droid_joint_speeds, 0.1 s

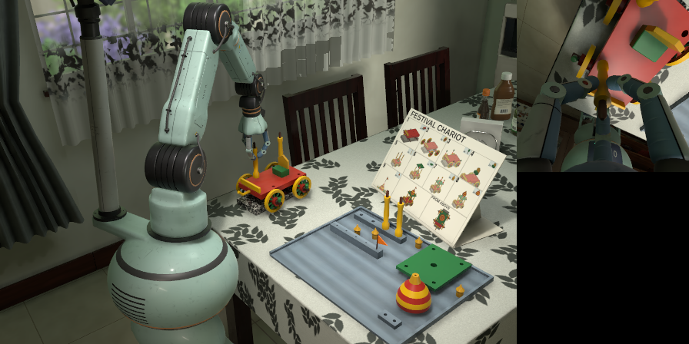R joints -13 25 110 -2 37 120, 447 108 164, 3 1 -100, -27 -96 -2, 11, tips 0 -14 146, 12 7 146, -11 6 146. Torso joints 286. Base. Camera -853 -871 961, 71 53 -47, 57 -82 -6

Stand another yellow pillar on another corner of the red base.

[-0.03, 0.04, -0.07, -0.10, 0.10, 0.11, 1.00, 0.000, 0.000, 0.000, 0.022, -0.001, 0.011, -0.028, 0.012, 0.016, 0.000, 0.000, 0.000, 0.00]
